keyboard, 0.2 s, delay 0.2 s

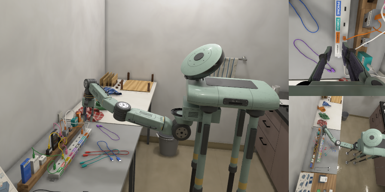R -353 778 1816, -5 99 -12, -99 -4 11, 30. Base. Camera 1734, 1 31 95, 100 -4 0

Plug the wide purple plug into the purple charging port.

> d10 f6 w35 i4 q7
